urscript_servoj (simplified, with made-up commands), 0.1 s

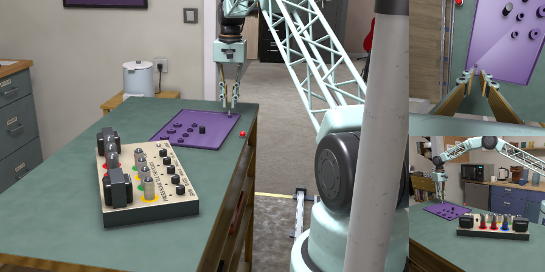R joints 49 59 55 0 66 -158, 710 -772 65, 0 0 -100, 95 32 0, 20. Torso joints 101. Base. Camera -98 750 595, 48 -80 -37, -86 -52 -1
servoj([0.8504, 1.0229, 0.9561, 0.0043, 1.1598, -2.7502])
rq_move(226)
set_torso([0.101])
set_base([0.000, 0.000, 0.0000])

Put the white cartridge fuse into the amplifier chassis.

servoj([0.8505, 1.0251, 0.9581, 0.0046, 1.1552, -2.7504])
